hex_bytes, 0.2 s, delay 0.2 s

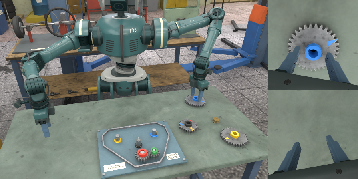R -368 610 691, 0 100 -1, -27 1 96, 56. L 344 684 1041, -1 100 1, 38 1 -92, 55. Base. Camera 1572, -1 52 85, 100 1 0

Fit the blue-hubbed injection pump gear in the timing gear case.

8008008008008008007D68008028117FF8017F4DBE800800800
